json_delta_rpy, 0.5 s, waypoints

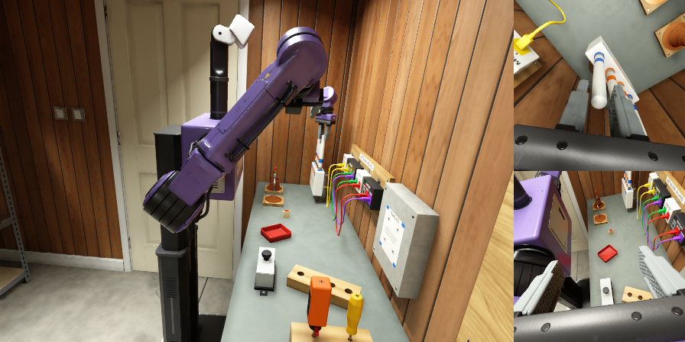R 276 -323 579, 2 87 -49, 100 -2 0, 94. L 520 474 373, 0 0 -100, -67 74 0, 29. Base. Camera 223 -1015 642, -3 95 -30, 100 4 5

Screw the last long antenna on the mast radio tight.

{"right": {"position": {"x": 0.1, "y": 0.3, "z": 0.1}}, "left": {"position": {"x": 0.8, "y": 0.4, "z": -0.5}, "rotation": {"roll": 0.0, "pitch": 0.0, "yaw": -2.7}, "grip": 0.00}}
